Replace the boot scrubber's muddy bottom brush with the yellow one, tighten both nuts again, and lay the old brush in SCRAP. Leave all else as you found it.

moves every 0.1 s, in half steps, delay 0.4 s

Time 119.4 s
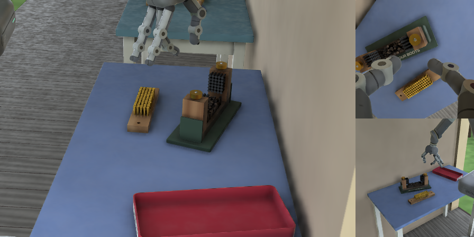C527 R510613569528596502427522436040t500467675i530625657m500530678r470625657e415483571

R536584503499506529500e605564516
R531588500499508529500e604574518
R519574501499504521500
R509550502501502510500
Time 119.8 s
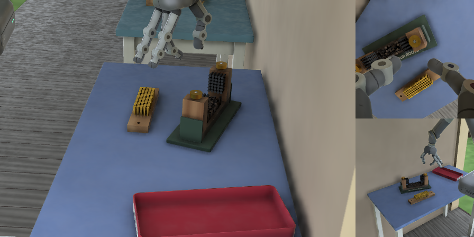C527 R513617570520598501424516437040t500467675i530625657m500530678r470625657e421485572

R502524499501502504500
hold
hold
hold
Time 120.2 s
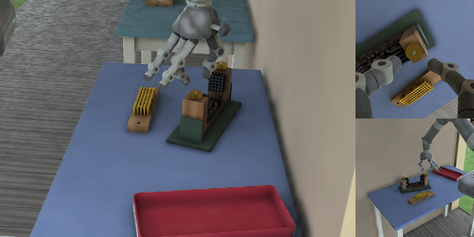C527 R519635570501600500420501440040t500467675i530625657m500530678r470625657e442500576

R500504500500506500500
R502510499500512500500
R500516500498518501500
R501516502498524501500
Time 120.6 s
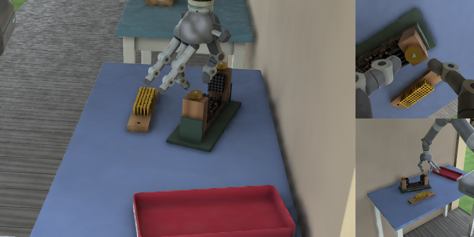C527 R519637570500600501419500441040t500467675i530625657m500530678r470625657e445502576

R501514502500522500500
R500514500500514500500
R499518498500508500500
R500522500
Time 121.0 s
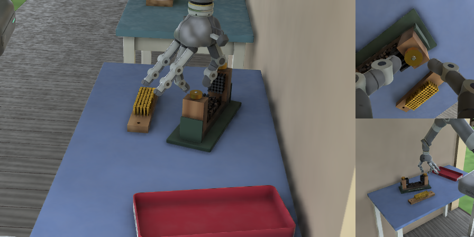C527 R519639570500600500413500450040t500467675i530625657m500530678r470625657e446504578

R500514500
hold
hold
R500500500t500503500m500496500
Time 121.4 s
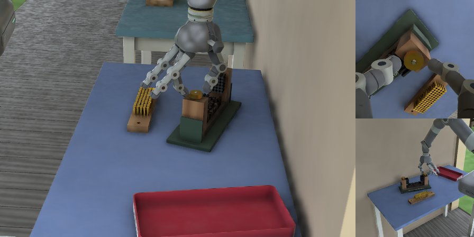C527 R519643570500600500409500459040t500467675i530625657m500530678r470625657e447506579

Rt500510500m500495500
hold
Rt500504500m500495500
Rt500497500m500495500
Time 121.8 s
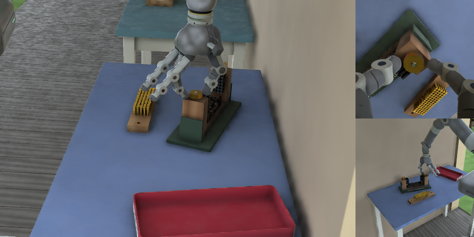C527 R519644570500600500409500459040t500467675i530625657m500530678r470625657e448507580

R498502499500496500500t500503499m500496499
R498500501500486500500t500511497i500497503m500488496r500497503
R500500500500472500500t500517495i500493506m500481493r500493506
R500500500500456500500t500518494i500491507m500479492r500491507
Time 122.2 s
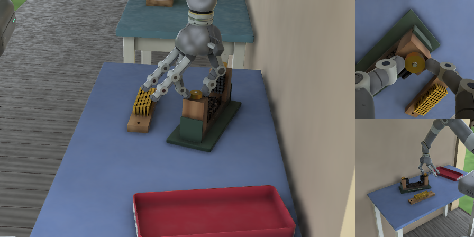C527 R519644570500600500409500459030t500472676i530625657m500525678r470625657e448507580

R499500498500448500500i500492506m500478491r500492506
R499500498500464500500i500492506r500492506
Ri500492505r500492505
Ri500492505r500492505
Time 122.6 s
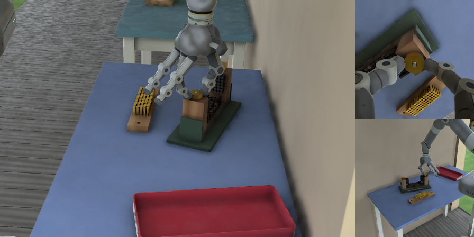C527 R519644570500600500417500445027t500473676i530620661m500523678r470620661e448507578

Ri500492505r500492505
R499500498500494500500i500492505m500479492r500492505
R499500498500456500500i500492505r500492505
R499500498500418500500
